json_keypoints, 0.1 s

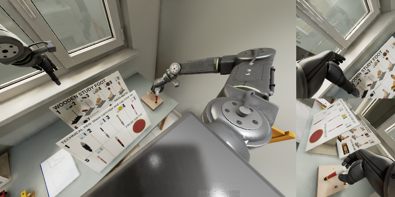R 419 -347 172, -1 3 -100, 54 84 2, 23, tips 13 21 104, 20 57 105, 5 57 105, -8 34 54, -18 32 49. L 564 75 442, 0 0 -100, -100 0 0, 81, tips 13 10 103, 18 -89 104, 3 -90 105, -11 -90 102, -24 -88 86. Base. Head -36 55. Camera 112 -44 709, 46 -33 -82, -59 -81 0
{"right": {"points": [419.4, -350.8, 292.2, 407.1, -365.4, 171.7, 430.3, -328.9, 172.7], "thumb": [12.7, 21.4, 104.2], "index": [19.9, 57.1, 105.3], "middle": [5.1, 57.5, 105.4], "ring": [-8.0, 34.0, 53.9], "little": [-17.7, 32.4, 48.7]}, "left": {"points": [564.0, 74.4, 562.0, 513.5, 74.6, 442.1, 614.1, 74.6, 441.9], "thumb": [12.6, 10.3, 103.3], "index": [17.7, -89.1, 104.2], "middle": [3.3, -89.6, 105.2], "ring": [-10.5, -90.1, 102.1], "little": [-23.7, -87.9, 85.7]}, "base": [0.0, 0.0, 0.000], "head": [-0.630, 0.965]}

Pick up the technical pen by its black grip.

{"right": {"points": [418.9, -350.6, 313.4, 406.2, -365.3, 193.0, 429.7, -328.5, 193.9], "thumb": [12.8, 21.5, 104.2], "index": [19.9, 57.2, 105.3], "middle": [4.9, 57.4, 105.5], "ring": [-8.1, 34.0, 54.4], "little": [-17.6, 32.5, 49.1]}, "left": {"points": [563.8, 74.6, 562.1, 513.2, 74.7, 442.2, 613.8, 74.7, 442.0]}}
